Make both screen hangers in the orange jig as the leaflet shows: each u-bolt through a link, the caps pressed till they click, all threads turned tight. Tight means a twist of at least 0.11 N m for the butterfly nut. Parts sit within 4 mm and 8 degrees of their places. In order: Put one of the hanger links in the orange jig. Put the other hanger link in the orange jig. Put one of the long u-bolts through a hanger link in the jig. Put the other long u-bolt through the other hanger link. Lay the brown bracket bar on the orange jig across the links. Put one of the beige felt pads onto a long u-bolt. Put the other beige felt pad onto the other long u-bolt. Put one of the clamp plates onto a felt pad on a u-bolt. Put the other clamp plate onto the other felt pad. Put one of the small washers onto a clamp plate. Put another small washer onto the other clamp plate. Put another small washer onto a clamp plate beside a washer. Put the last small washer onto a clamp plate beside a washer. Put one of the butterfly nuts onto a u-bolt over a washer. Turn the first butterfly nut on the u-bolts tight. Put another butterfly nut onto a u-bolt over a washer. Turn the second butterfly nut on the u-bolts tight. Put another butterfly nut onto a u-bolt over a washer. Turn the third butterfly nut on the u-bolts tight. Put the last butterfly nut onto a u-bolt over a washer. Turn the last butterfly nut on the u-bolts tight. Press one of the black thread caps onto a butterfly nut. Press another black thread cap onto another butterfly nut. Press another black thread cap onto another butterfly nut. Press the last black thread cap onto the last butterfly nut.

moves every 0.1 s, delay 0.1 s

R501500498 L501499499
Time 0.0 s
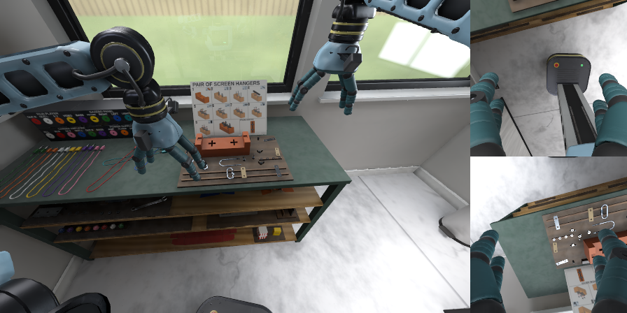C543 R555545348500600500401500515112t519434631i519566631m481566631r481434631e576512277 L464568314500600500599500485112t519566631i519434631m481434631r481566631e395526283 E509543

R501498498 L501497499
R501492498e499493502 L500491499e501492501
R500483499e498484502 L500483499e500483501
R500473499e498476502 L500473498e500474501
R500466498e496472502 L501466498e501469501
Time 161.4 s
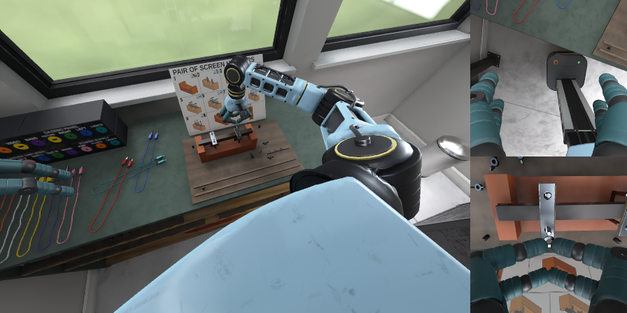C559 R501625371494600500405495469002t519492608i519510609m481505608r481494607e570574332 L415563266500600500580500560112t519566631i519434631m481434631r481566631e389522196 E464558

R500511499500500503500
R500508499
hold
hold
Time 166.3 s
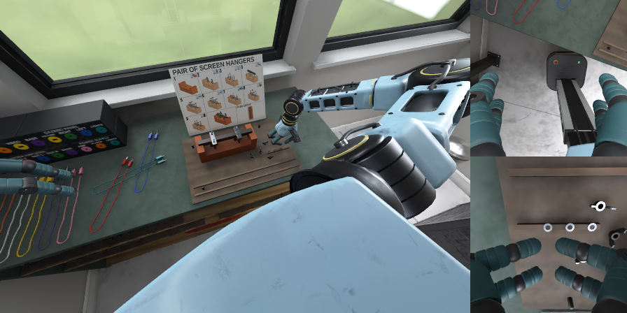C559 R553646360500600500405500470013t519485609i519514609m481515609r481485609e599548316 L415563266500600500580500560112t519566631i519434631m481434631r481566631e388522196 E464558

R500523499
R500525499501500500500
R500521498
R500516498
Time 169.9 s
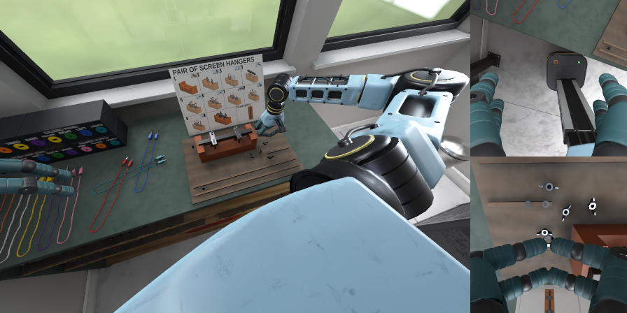C559 R534630361500600500405500470002t519491609i519509609m481506608r481494607e596554319 L415563266500600500580500559112t519566631i519434631m481434631r481566631e388522196 E464558

R430474502
R426485502
R424492502
R423496501
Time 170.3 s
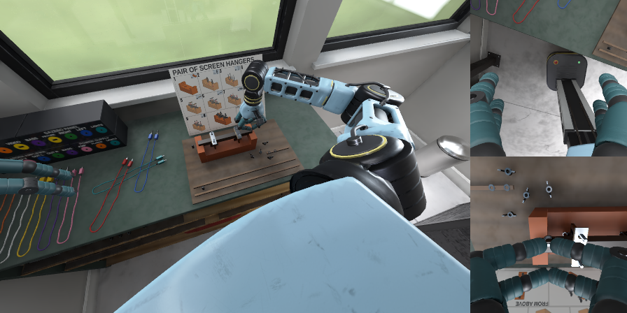C559 R510623362500600500405500470002t519491609i519509609m481506608r481494607e579571329 L415563266500600500580500560112t519566631i519434631m481434631r481566631e388522196 E464558

R424498501
R425499500
R429499500
R440499500
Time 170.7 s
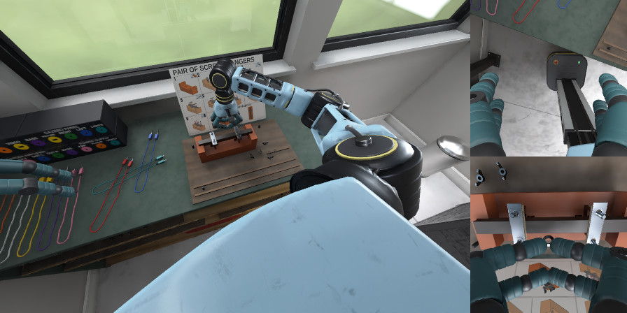C559 R487622362501600499405500470002t519491609i519509609m481506608r481494607e557578334 L415563266500600500580500559112t519566631i519434631m481434631r481566631e389522196 E464558

R454499500
R472499500
hold
hold
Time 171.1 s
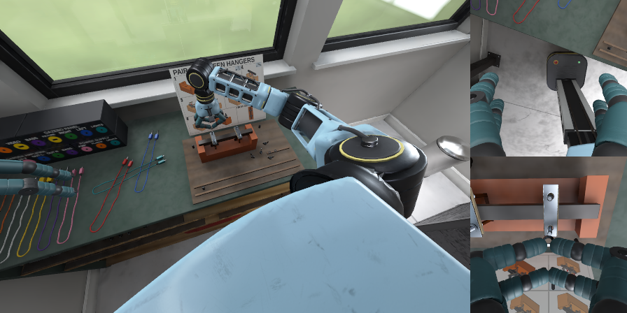C559 R475622362501600500405500470002t519491609i519509609m481506608r481494607e546578335 L415563266500600500580500559112t519566631i519434631m481434631r481566631e389522196 E464558

hold
hold
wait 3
R501500499
R502500499
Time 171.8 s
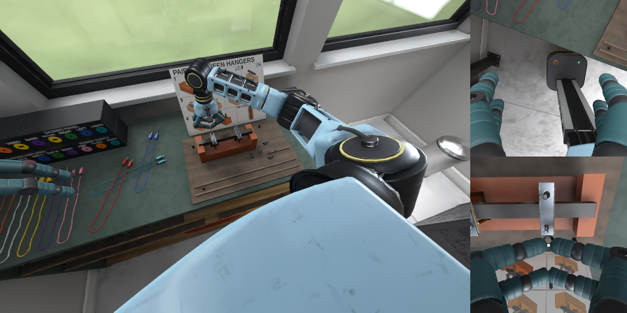C559 R475622363500600500405500470002t519491609i519509609m481506608r481494607e545578335 L415563266500600500580500560112t519566631i519434631m481434631r481566631e389522196 E464558

hold
hold
hold
R502507501498500501500
R502514501496500501500
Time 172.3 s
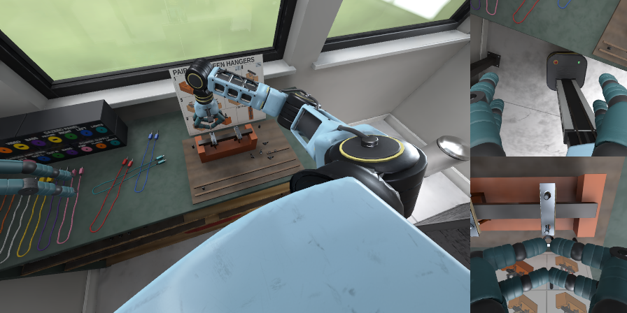C559 R475623363500600500405500470002t519491609i519509609m481506608r481494607e546579335 L415563266500600500580500560112t519566631i519434631m481434631r481566631e389522196 E464558

R502517501496500501500
R502515500
R501512500
R501509499
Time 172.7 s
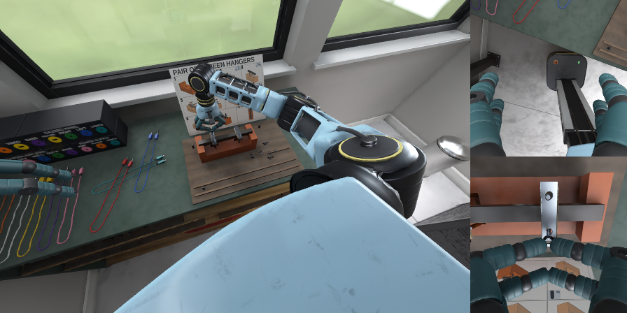C559 R475628363499600496405498470002t519491609i519509609m481506608r481494607e546580334 L415563266500600500580500560112t519566631i519434631m481434631r481566631e389522196 E464558

hold
hold
hold
hold
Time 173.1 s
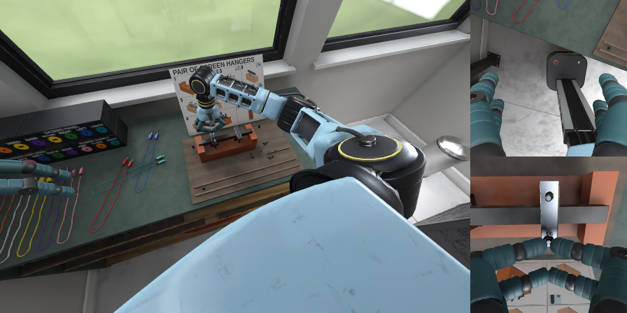C559 R475629363499600496405498470002t519491609i519509609m481506608r481494607e546581334 L415563266500600500580500560112t519566631i519434631m481434631r481566631e389522196 E464558

Rt500504498i500495497m500497498r500503498
Rt500501499i500498499m500499499r500501499
Rt500499500i500501500m500501500r500499500
Rt500496500i500503500m500503500r500497500
Rt500494500i500506500m500505500r500495500
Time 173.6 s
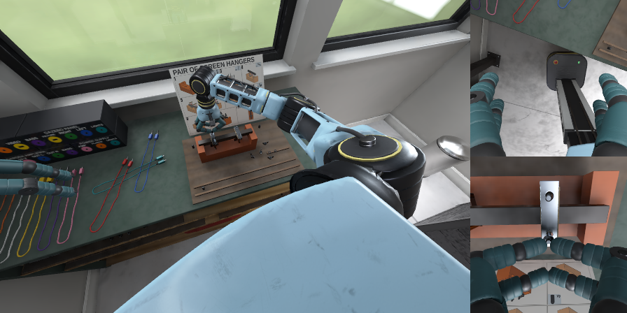C559 R475629363499600496405498470004t519490609i519510609m481507608r481492608e546581334 L415563266500600500580500560112t519566631i519434631m481434631r481566631e389522196 E464558

Rt500494500i500506500m500508500r500493500
Rm500507501r500493501
Rm500506501
Rr500497501
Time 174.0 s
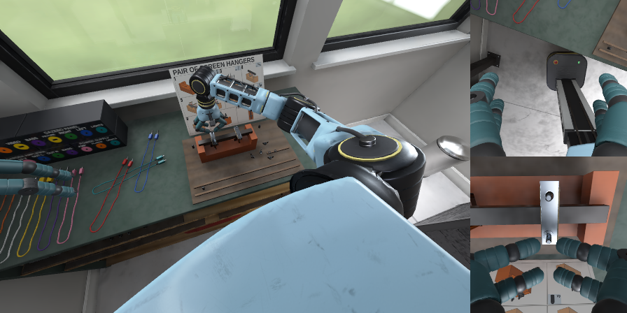C559 R475629363499600496405498470015t519484609i519515609m481514609r481485608e546581334 L415563266500600500580500560112t519566631i519434631m481434631r481566631e389522196 E464558

hold
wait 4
R501491499
R504483499i500499500
R519479498t500502499i500497499m500497499r500503499
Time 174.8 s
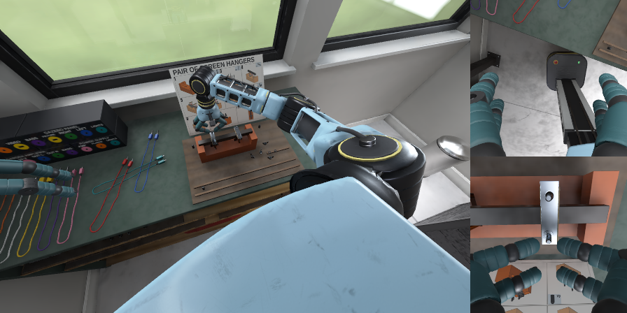C559 R475628363499600496405498470016t519484609i519516609m481516609r481484609e546580334 L415563266500600500580500560112t519566631i519434631m481434631r481566631e389522196 E464558

R537483496t500501500i500499500m500499500r500500501
R556489495t500502499i500497499m500497499r500503499
R567494494501500500500t500500501i500501500m500500501r500500501
R573497493e569482489
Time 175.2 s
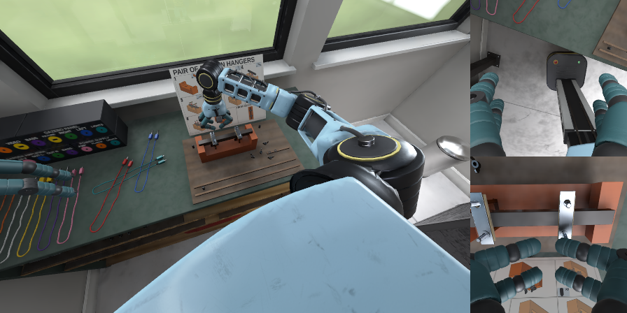C559 R486623362499600497405498470012t519486609i519514609m481514608r481486609e560578333 L415563266500600500580500560112t519566631i519434631m481434631r481566631e389522196 E464558

R575499493
R576500493501500499500
R576500492
R575503492
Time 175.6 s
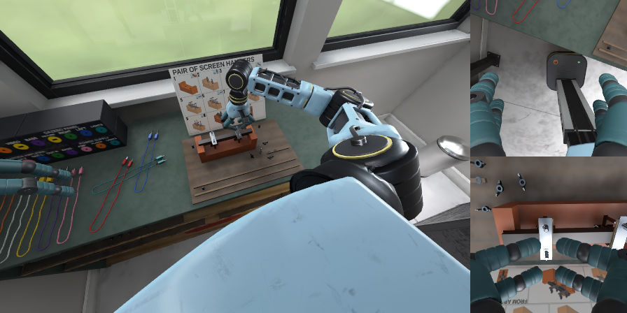C559 R506623361498600498405498470014t519485610i519515609m481515609r481486609e576572330 L415563266500600500580500560112t519566631i519434631m481434631r481566631e388522196 E464558

R574508492
R569520493500500499500
R562532494501500499500
R552544494
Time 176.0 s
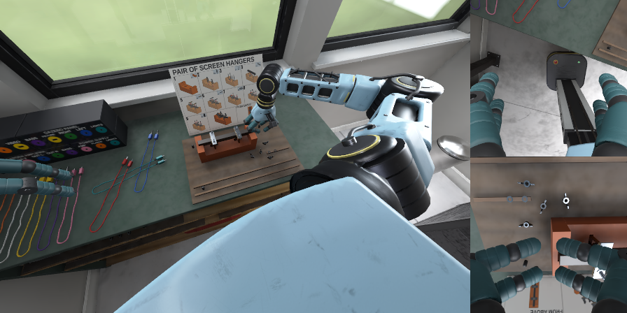C559 R529625359499600499405499470014t519485610i519515609m481515609r481485609e594557321 L415563266500600500580500560112t519566631i519434631m481434631r481566631e388522196 E464558

R542550496
R531547496
R522538497
R513524498
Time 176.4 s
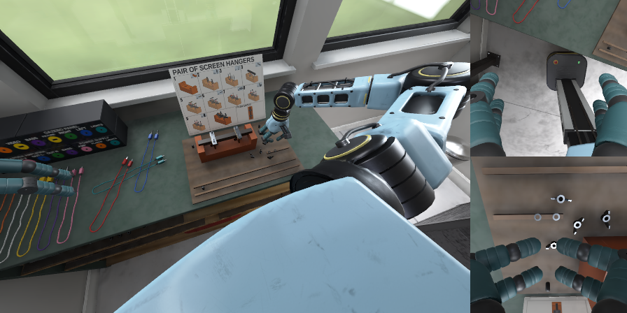C559 R544641358499600500405499470014t519485610i519515609m481515609r481485609e598550317 L415563266500600500580500560112t519566631i519434631m481434631r481566631e388522196 E464558

hold
hold
hold
hold
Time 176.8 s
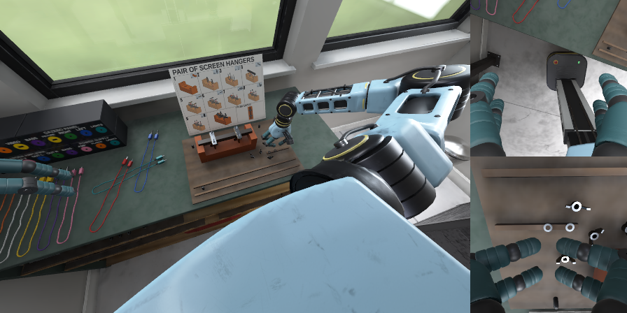C559 R546646358499600500405499470014t519485610i519515609m481515609r481485609e598551317 L415563266500600500580500560112t519566631i519434631m481434631r481566631e388522196 E464558

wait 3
R499499498
hold
hold
R500499499
hold
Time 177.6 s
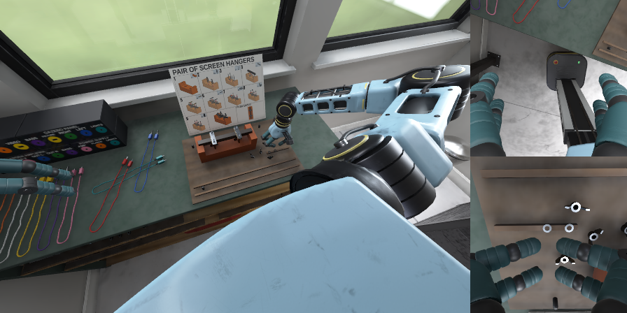C559 R546646358500600500405500470014t519485610i519515609m481515609r481485609e598551317 L415563266500600500580500560112t519566631i519434631m481434631r481566631e388522196 E464558

hold
R501508499
R501516500
R501523499
R500525499
R500521499
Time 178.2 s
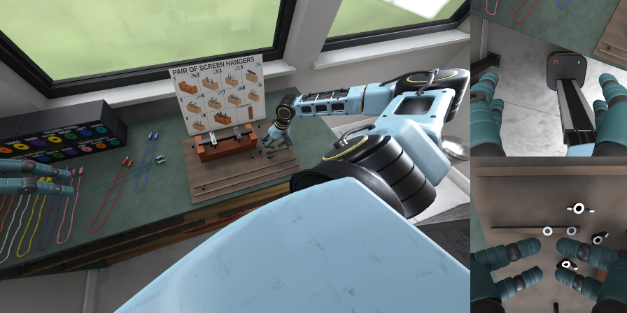C559 R546651358500600500405499470014t519485610i519515609m481515609r481485609e597555318 L415563266500600500580500559112t519566631i519434631m481434631r481566631e388522196 E464558

R500516499
R500509499
hold
Ri500499500
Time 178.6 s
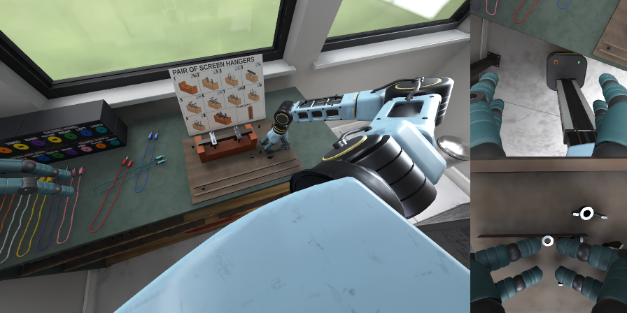C559 R546656358500600500405500470013t519486609i519515609m481515609r481485609e596558319 L415563266500600500580500560112t519566631i519434631m481434631r481566631e388522196 E464558

hold
hold
Rt500505501i500495501m500495500r500505500
hold
Rt500505500i500495500m500495499
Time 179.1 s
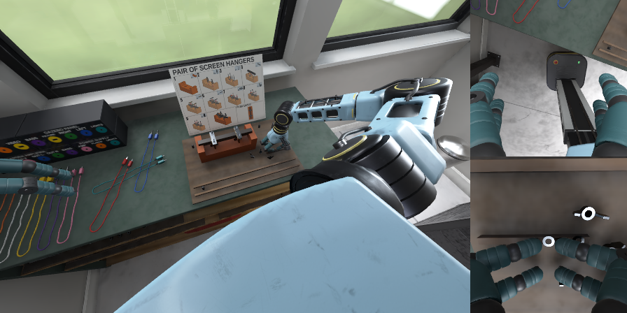C559 R546656358500600500405500470009t519487609i519513609m481513610r481487609e596558319 L415563266500600500580500560112t519566631i519434631m481434631r481566631e388522196 E464558

Rt500505500i500495500m500495500r500505500
Rt500505500i500495500m500495500r500505500
Rt500503501i500498501m500495500r500505500
Rt500501499i500498499m500499499r500501499
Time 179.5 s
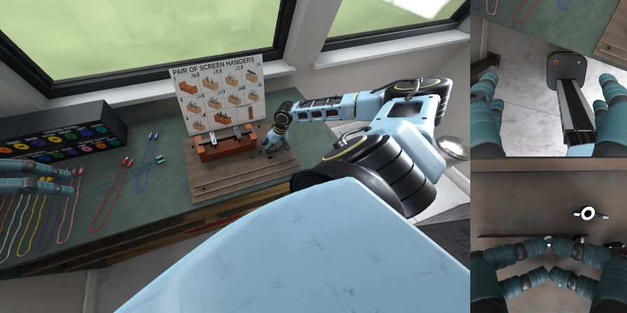C559 R546655358500600500405500470002t519492610i519510610m481507610r481493610e596558319 L415563266500600500580500560112t519566631i519434631m481434631r481566631e388522196 E464558

Rt500502497i500496496m500498497r500502497
Rt500504496i500493494m500496495r500504495
Rr500505495
Ri500493496m500496497
R500502499r500504497
hold
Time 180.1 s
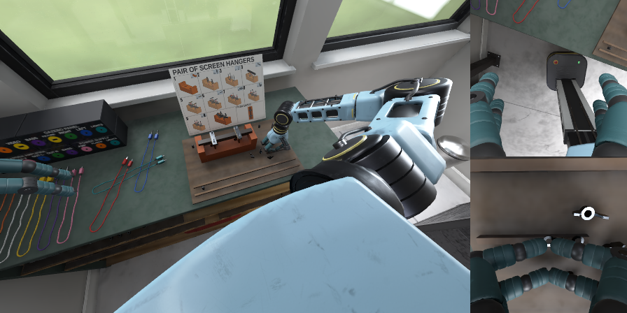C559 R546656358500600500405500470002t519491609i519510609m481506607r481494607e596558319 L415563266500600500580500559112t519566631i519434631m481434631r481566631e388522196 E464558

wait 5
R500497499
R500491499
R498479499501501500500
R494465499501504500500
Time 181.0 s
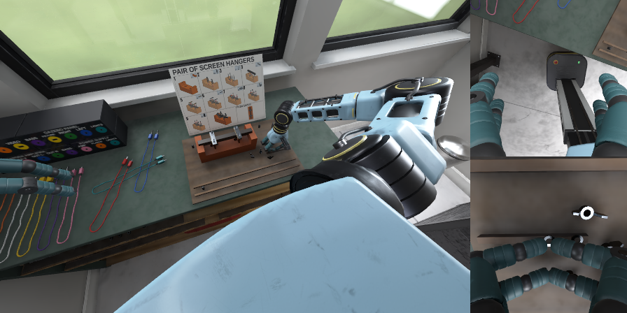C559 R546654358500600500405500470002t519491609i519510609m481506607r481494607e596556318 L415563266500600500580500560112t519566631i519434631m481434631r481566631e388522196 E464558

R486451499501509500500
R478441500500514500500
R471435501500518500500
R466435501500522500500
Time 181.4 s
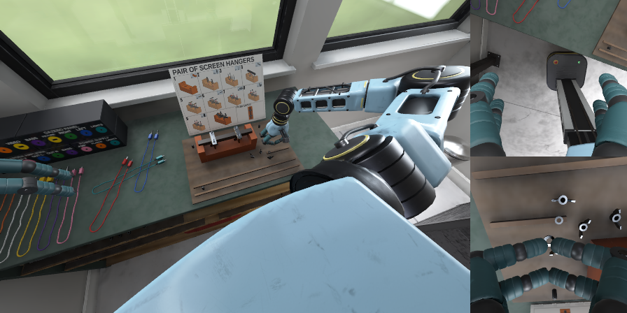C559 R540638358500600501402500482002t519492609i519510610m481506607r481494607e597551318 L415563266500600500580500560112t519566631i519434631m481434631r481566631e388522196 E464558

R455445502501529500500
R444460502501536500500
R435476503501542500500e461555527
R432488504501544500500
